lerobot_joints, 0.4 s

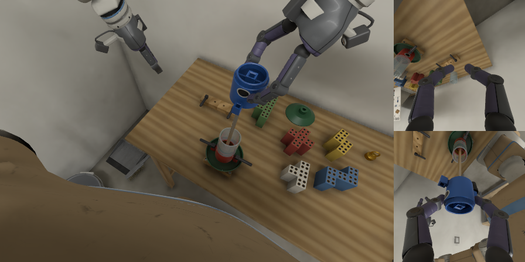R joints 130 7 -106 91 -44 47 -6, 328 34 361, -18 41 -89, -92 -40 0, 52, tips 0 -34 146, 0 34 146. L joints 120 55 -115 114 -64 8 19, 423 303 231, 26 -22 -94, 64 77 0, 20, tips 0 18 146, 0 -18 146. Torso joints 559. Base. Head 23 60. Camera 79 29 591, 46 20 -87, 39 -92 0
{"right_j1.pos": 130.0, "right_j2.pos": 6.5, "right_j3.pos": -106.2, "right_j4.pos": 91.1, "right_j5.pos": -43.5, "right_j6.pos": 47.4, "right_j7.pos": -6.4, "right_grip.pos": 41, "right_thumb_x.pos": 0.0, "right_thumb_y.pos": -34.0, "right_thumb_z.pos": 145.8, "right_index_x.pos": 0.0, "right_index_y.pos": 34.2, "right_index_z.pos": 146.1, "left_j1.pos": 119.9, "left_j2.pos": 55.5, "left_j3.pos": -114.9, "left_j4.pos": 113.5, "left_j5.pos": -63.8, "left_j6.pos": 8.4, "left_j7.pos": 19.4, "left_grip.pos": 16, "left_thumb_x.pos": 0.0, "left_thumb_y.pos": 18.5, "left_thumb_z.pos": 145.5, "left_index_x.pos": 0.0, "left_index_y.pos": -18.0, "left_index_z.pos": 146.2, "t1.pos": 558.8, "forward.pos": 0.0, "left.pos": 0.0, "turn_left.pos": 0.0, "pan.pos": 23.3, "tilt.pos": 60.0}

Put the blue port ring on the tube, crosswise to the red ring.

{"right_j1.pos": 127.7, "right_j2.pos": 6.7, "right_j3.pos": -106.6, "right_j4.pos": 91.7, "right_j5.pos": -42.4, "right_j6.pos": 45.5, "right_j7.pos": -7.0, "right_grip.pos": 29, "right_thumb_x.pos": 0.0, "right_thumb_y.pos": -13.0, "right_thumb_z.pos": 140.7, "right_index_x.pos": 0.0, "right_index_y.pos": 2.6, "right_index_z.pos": 136.5, "left_j1.pos": 119.9, "left_j2.pos": 55.4, "left_j3.pos": -114.9, "left_j4.pos": 113.5, "left_j5.pos": -63.8, "left_j6.pos": 8.4, "left_j7.pos": 19.4, "left_grip.pos": 16, "left_thumb_x.pos": 0.0, "left_thumb_y.pos": 18.5, "left_thumb_z.pos": 145.5, "left_index_x.pos": 0.0, "left_index_y.pos": -17.8, "left_index_z.pos": 146.1, "t1.pos": 558.8, "forward.pos": 0.0, "left.pos": -0.1, "turn_left.pos": 0.0, "pan.pos": 23.2, "tilt.pos": 60.0}
